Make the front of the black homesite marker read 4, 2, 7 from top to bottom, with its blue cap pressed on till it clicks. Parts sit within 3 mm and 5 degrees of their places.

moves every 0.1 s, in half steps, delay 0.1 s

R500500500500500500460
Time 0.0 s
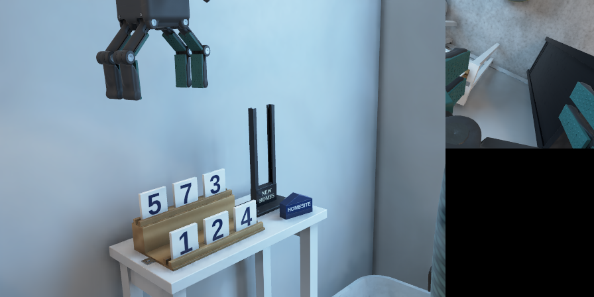C514 R477518400500600501439501420112e580438459

R499500514500506500460
R499502536500514500460
R498506561500524500460
R497512579500532500462e524502523
R497516589500536500500e523504527
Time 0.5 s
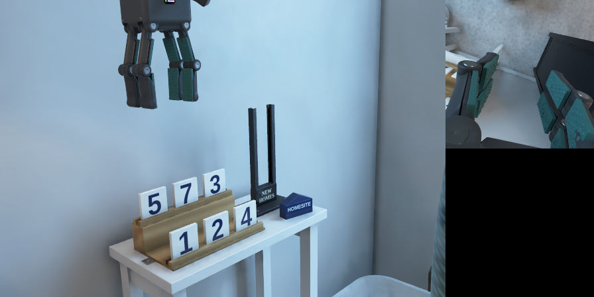C514 R477519410500600500429501430057e582437461

R497520591500538500500e522502523
R497522589500538500500e521502518
R497526587502536500500e515504517
R497528587502536500500e513504517
R497530587500538500500e510504514
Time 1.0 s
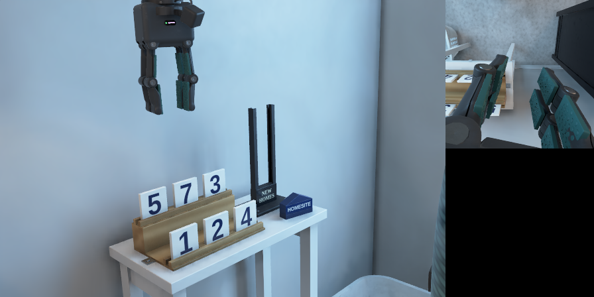C514 R476525435500600500409500459040e588439468

R498532585500538500500e506506513
R496534585502536500500e504506513
R496536585502536500500e500508512
R498536583502538500500e497508514
R498538583502538500500
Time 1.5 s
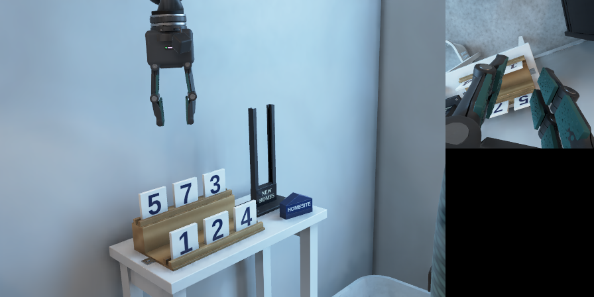C514 R475534456500600500400500491040e589441473

R496540583502536500500
R497542581500536500500
R497544581500538500500e487516516
R499546581502538500500e484516517
R497546579502536500500e483516515
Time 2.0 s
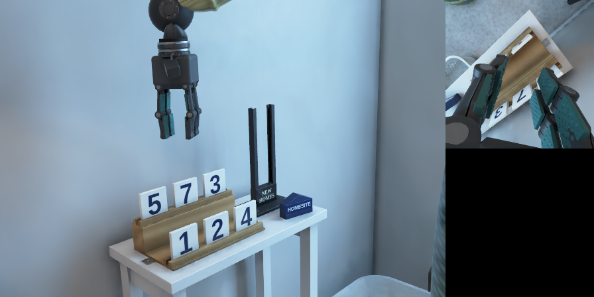C514 R474547482501600499405501530040e587444477

R498548575502536500500e479518514
R498552575502536500500
R496556573502536500500
R497560569500536500500
R498554555500532500500e475522515
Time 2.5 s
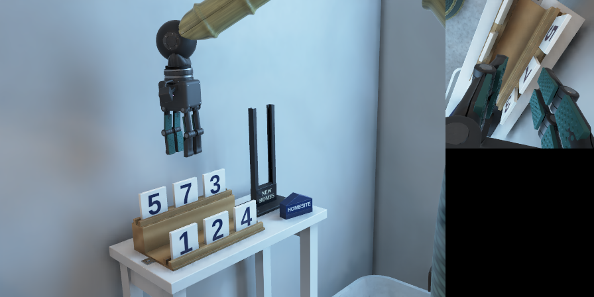C514 R473560501500600500419500559040e580450481

R498544540502526500500e479518512
R500528522502516500500
hold
hold
R500498498
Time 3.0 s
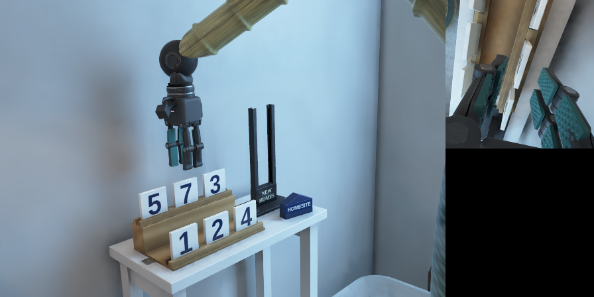C514 R473570511500600500432501574040e575454484

hold
R498510500
R496524499
R494536499
R494542497
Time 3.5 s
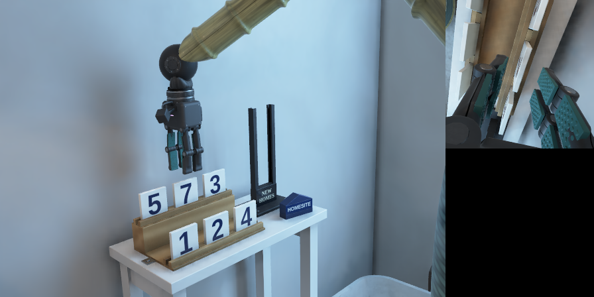C514 R473572511500600500432500574040e574455484

R496540497
R500534500e490514510
R500524500
hold
R500500498
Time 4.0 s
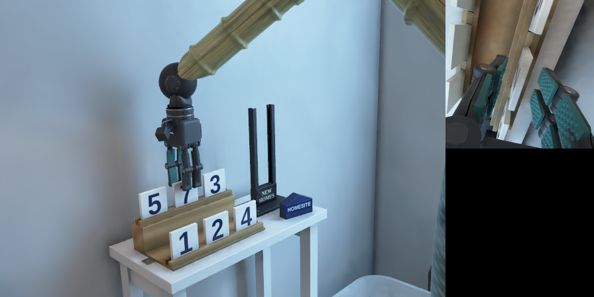C514 R472582511500600500432500573040e570459486

hold
R500500500500500500460
hold
hold
hold
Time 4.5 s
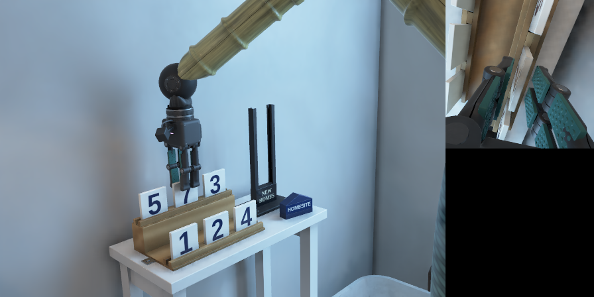C514 R472582511500600500432500573014e570459486

hold
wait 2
R500486500
R500464500
R502438500
R506420501e535474488
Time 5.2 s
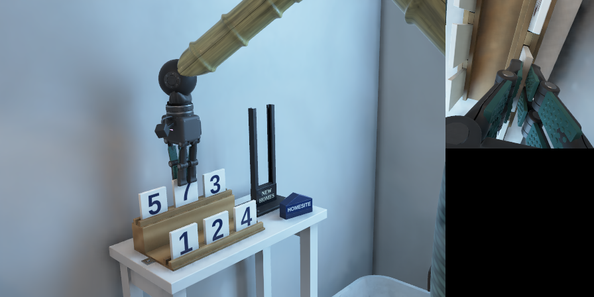C514 R472579511500600500432500574007e571457485

R513408507e544472492
R519402516500500500500e549470491
R526402521e551472491
R537408528e556476496
R546414535e559478501
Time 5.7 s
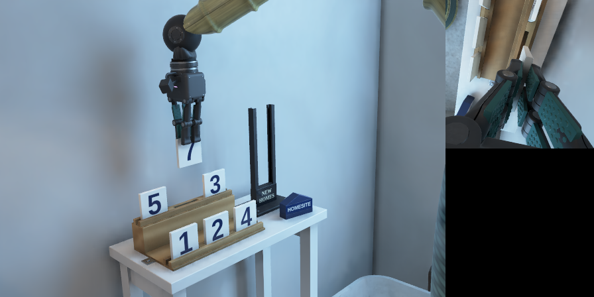C514 R475556513500600500432500574007e583449483

R553420543e558482503
R558428546e560486504
R562436549e562490506
R567444554e561494510
R572450559e561496512
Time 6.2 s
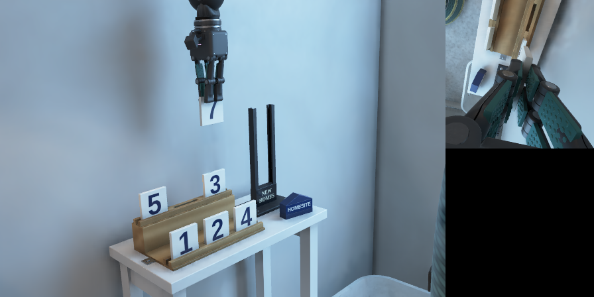C514 R491532526500600500432500574007e601445484

R574458561e561500512
R576466559e560504514
R578478562e558508515
R576492561e553510518
R560508548
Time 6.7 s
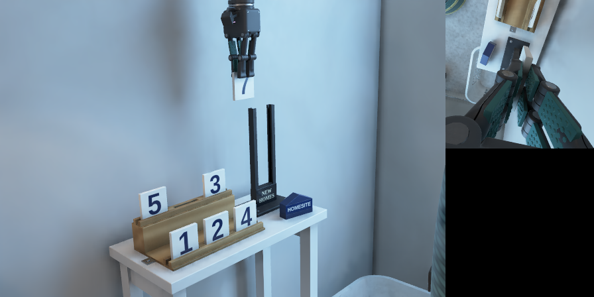C514 R510522541500600500432500574007e618445488

R537522530
R516522513
R504510503
hold
hold
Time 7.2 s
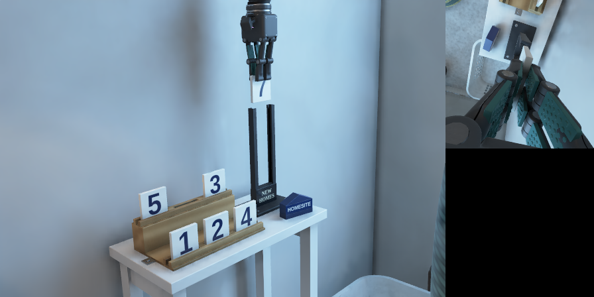C514 R522525551500600500432500574007e624447491

hold
hold
hold
R498498498
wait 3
R502508500500500502500
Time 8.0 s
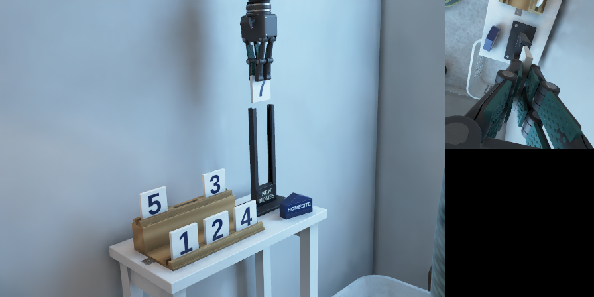C514 R521525551500600500432500574007e624447491

R502516500
R502520500
R500520500
R500524500e502508509
R500530500502500500500e502508511
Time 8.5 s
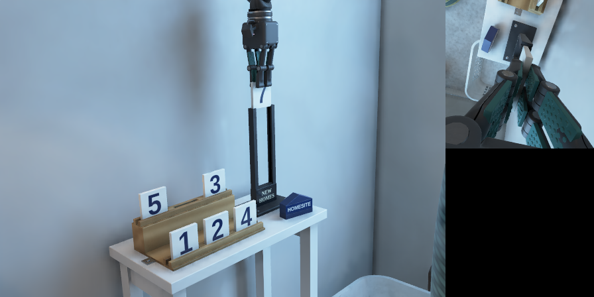C514 R522530551499600500432500574007e625448492

R498548500e498510512
R498562498e495512515
R498568498e493514517
R500568500e492516519
R500568498e490518519
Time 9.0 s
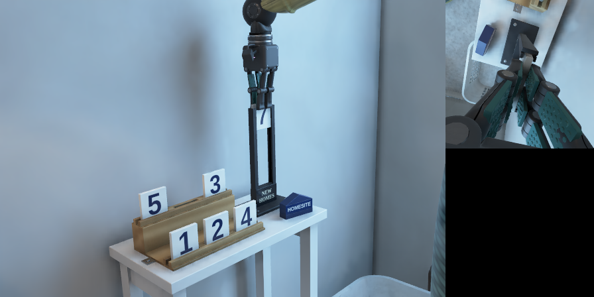C514 R522546551499600501432499574007e623451495

R498568498e488516518
R498564500e486516518
R500558498e489516516
R500544498e491512513
R500528498e494508509
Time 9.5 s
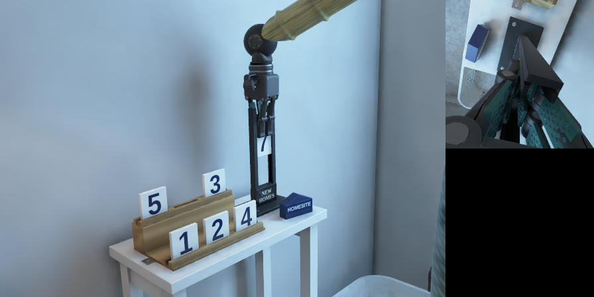C514 R522563551499600501432499573007e620455500

R500512498
hold
R498498500
hold
R498498498500500500532
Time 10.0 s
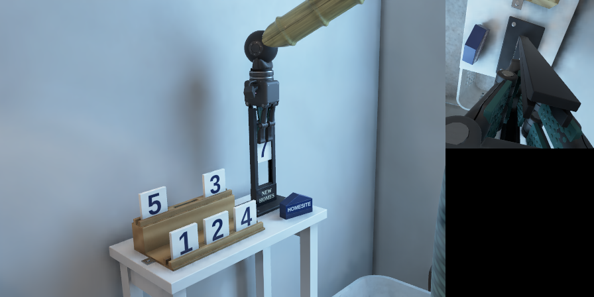C514 R522566551499600501432499573007e619456501

hold
hold
R500500500
R500496500
R500478500
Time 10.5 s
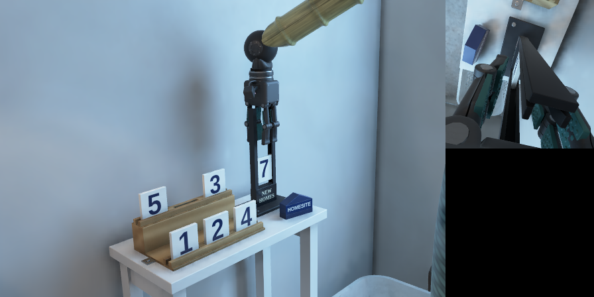C514 R522566551499600501432499573039e619456501

R500454498
R500428498e516484483
R500410498e520482479
R500402500e517478477
R497404495e511478476
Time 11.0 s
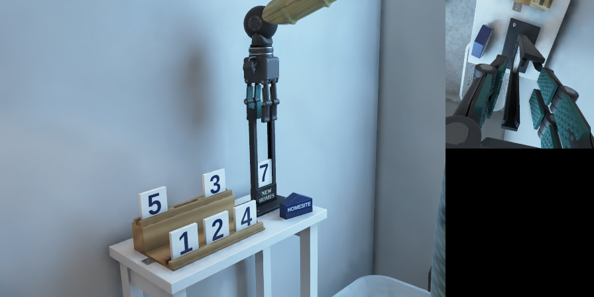C514 R522549551499600501432499574040e623453497

R486426477e501480476
R478456457
R465492436
R456520420e472482478
R455538416e467488483
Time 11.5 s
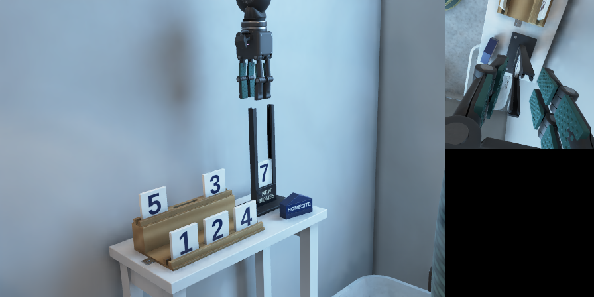C514 R516536540499600501432499574040e622446490

R458550421498500500500e463490483
R458556423e458494486
R458560423e456496487
R461564425e453498489
R463566430e449500490
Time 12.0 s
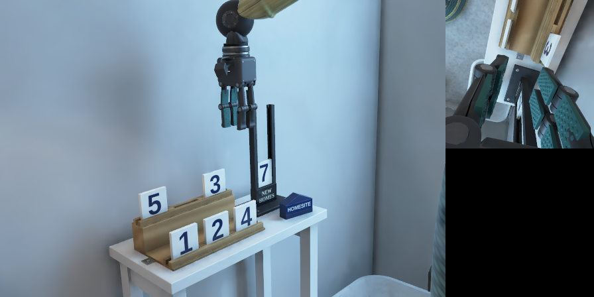C514 R504551518500600501432499574040e611444485

R464570432e445502489
R464574432e441506491
R465574436e439510490
R469578441e434514491
R471584448e432518493
